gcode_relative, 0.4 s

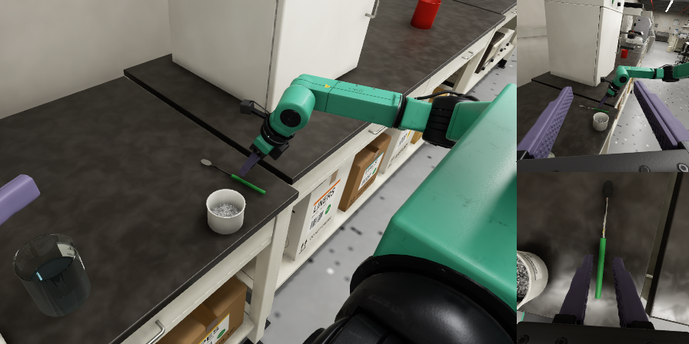R 529 -218 59, 42 6 -91, 16 -99 0, 25. L 368 275 447, 36 -93 -7, -91 -37 20, 80. Camera 97 289 651, 46 -58 -67, -74 -67 8

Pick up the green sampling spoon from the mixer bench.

T1 G91 G1 X15.4 Y2.0 Z-36.0 A0.4 B-0.1 C-0.5 S25.2
T2 G91 G1 X0.5 Y0.1 Z-0.1
